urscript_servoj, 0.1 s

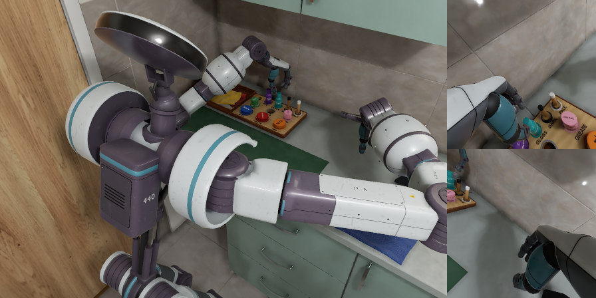R joints 102 71 -89 110 -120 55 -136, 716 -371 113, 0 0 -100, 100 7 0, 40, tips 21 28 153, 30 88 154, 6 88 155. L joints 71 18 -29 82 39 -81 7, 890 89 126, 1 -7 -100, -92 39 -3, 38, tips 21 -29 153, 30 -87 155, 6 -87 154. Torso joints 502. Base. Camera -392 -560 1004, 59 46 -66, 58 -81 -5
servoj([1.7721, 1.2328, -1.5585, 1.9166, -2.0962, 0.9685, -2.3685]) # right
rq_move(169) # right
set_thumb([0.021, 0.028, 0.153]) # right
set_index([0.030, 0.088, 0.154]) # right
set_middle([0.006, 0.088, 0.155]) # right
servoj([1.2452, 0.3106, -0.5126, 1.4233, 0.6728, -1.4055, 0.1162]) # left
rq_move(174) # left
set_thumb([0.021, -0.029, 0.153]) # left
set_index([0.030, -0.087, 0.155]) # left
set_middle([0.006, -0.087, 0.154]) # left
set_torso([0.502])
set_base([0.000, 0.000, 0.0000])

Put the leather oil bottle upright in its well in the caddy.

servoj([1.7726, 1.2326, -1.5582, 1.9173, -2.0965, 0.9695, -2.3679]) # right
servoj([1.2450, 0.3227, -0.5024, 1.4410, 0.6485, -1.4224, 0.1599]) # left
set_thumb([0.021, -0.028, 0.153]) # left
set_middle([0.006, -0.086, 0.154]) # left
set_base([0.000, 0.000, 0.0001])
